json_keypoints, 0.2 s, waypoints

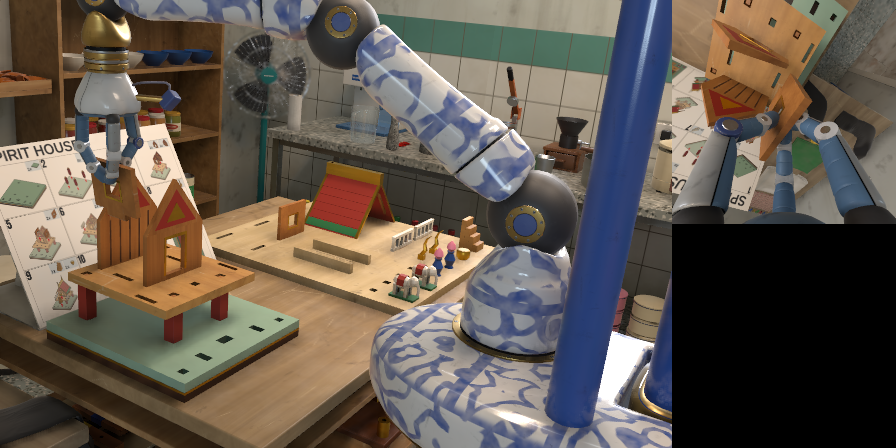R 621 195 274, 1 -3 -100, 2 100 -3, 1, tips 0 -14 146, 5 4 145, -5 4 145. Base. Camera -197 899 555, 50 -81 -30, -84 -54 8
{"arm": {"points": [619.9, 197.9, 394.0, 620.7, 183.8, 274.3, 621.3, 205.2, 273.7], "thumb": [0.0, -14.1, 145.5], "index": [4.5, 3.7, 145.4], "middle": [-5.1, 3.7, 145.1]}, "base": [0.0, 0.0, 0.000]}

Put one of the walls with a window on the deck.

{"arm": {"points": [622.5, 202.2, 337.7, 623.5, 171.4, 218.6, 623.2, 225.6, 216.9], "thumb": [0.0, 14.1, 126.7], "index": [-27.4, -16.1, 113.4], "middle": [26.0, -15.2, 114.2]}, "base": [0.0, 0.1, 0.000]}
